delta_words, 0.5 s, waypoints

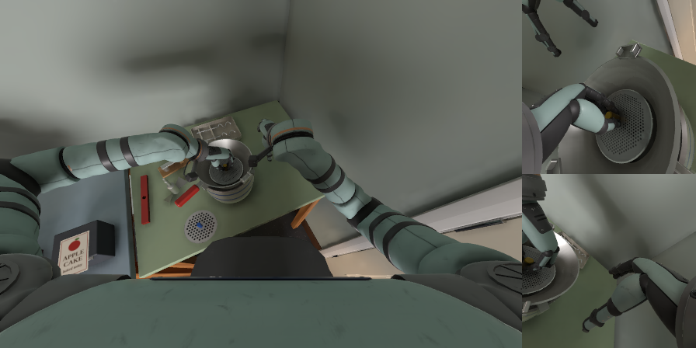R 13 406 334, -6 98 20, -26 -20 95, 81, tips 13 -10 103, 18 89 104, 3 90 105. L -122 507 312, 0 100 1, -86 1 -51, 7, tips 13 -30 105, 20 -48 105, 5 -50 105. Base. Camera 640, 0 87 49, 100 0 0

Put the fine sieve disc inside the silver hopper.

R right 0t500500500 L down 21 close 7t501487496i499507497m500507497 B500500500
